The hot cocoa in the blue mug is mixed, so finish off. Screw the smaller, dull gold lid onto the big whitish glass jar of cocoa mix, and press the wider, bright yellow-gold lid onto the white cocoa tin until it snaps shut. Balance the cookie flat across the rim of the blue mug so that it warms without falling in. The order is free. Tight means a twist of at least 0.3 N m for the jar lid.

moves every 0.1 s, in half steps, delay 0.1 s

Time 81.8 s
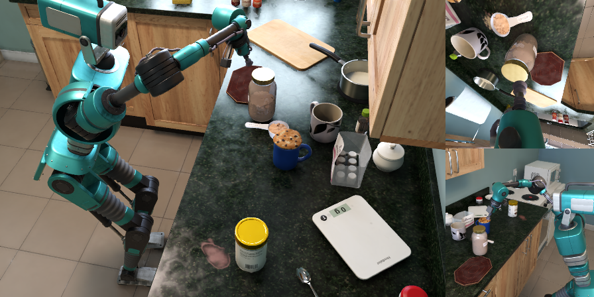C546 R511695530539591517409535520040e453656463

R487494495500492492500
hold
R500502500500500500500
R500502500
hold
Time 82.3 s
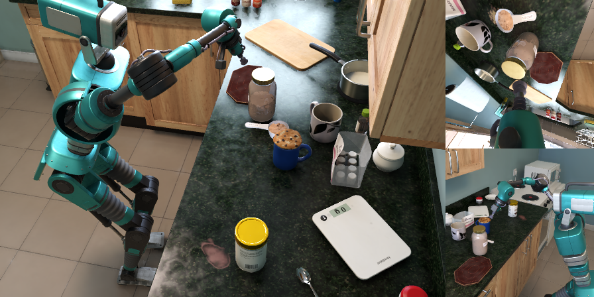C546 R509694529543588519410541516040e452655461

hold
hold
hold
hold
hold
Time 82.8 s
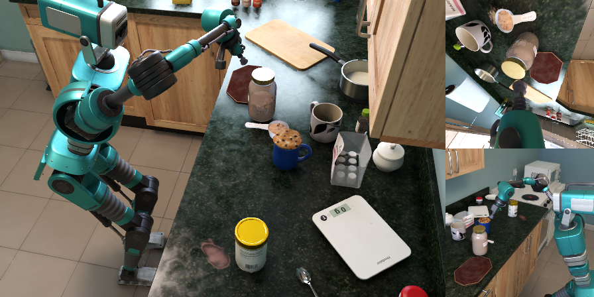C546 R509694529543588519410540516040e452655461

hold
hold
hold
hold
hold
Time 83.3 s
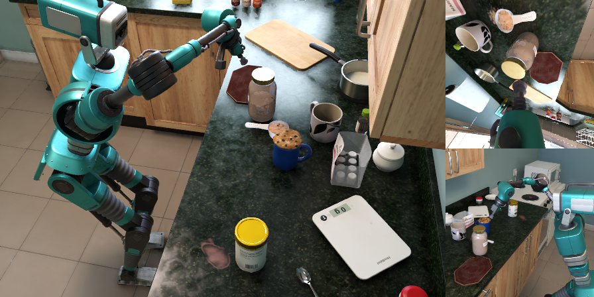C546 R509694529543588519410540516040e452655461

done
